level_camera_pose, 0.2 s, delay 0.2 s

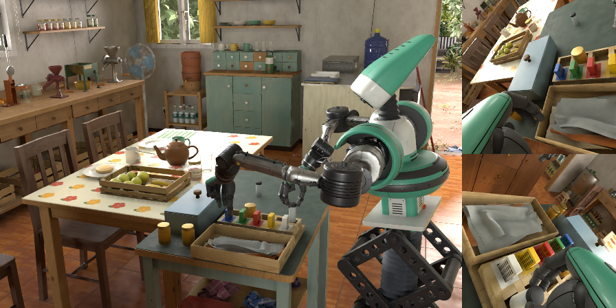R 205 674 1595, -3 100 0, -99 -3 -16, 19, tips 16 29 125, 23 62 125, 6 64 125, -10 43 56, -22 42 51. L -30 591 1376, 1 100 0, 32 0 -95, 57, tips 15 -11 124, 24 -83 125, 6 -83 125, -10 -40 66, -22 -39 59. Base. Camera 1594, -1 29 96, 100 2 0
R551668649497600500401497484019t500500500i500500500m500500500r500500500l500500500 L492648594501600500532500405057t500500500i500500500m500500500r500500500l500500500 B500500500

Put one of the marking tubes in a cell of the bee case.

R551671648497600500401497483004t500513497i499494498m501493497r499500501 Lt500499500l501500499
